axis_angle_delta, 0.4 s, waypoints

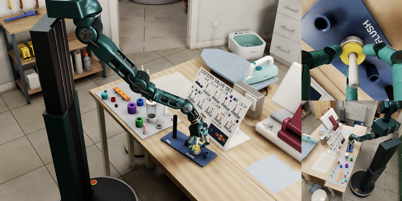R 597 -10 49, -1 -1 -100, -96 27 1, 35, tips 0 -26 152, 26 15 152, -19 11 152. Base. Camera 620 -1556 1431, -14 80 -58, 99 16 -1

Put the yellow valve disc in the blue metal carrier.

position: 0.0 0.0 0.0; gripper: 4.2; thumb: 0.0 -0.4 0.0; index: 0.3 0.2 0.0; middle: -0.3 0.2 0.0
base: 0.0 0.0 0.0
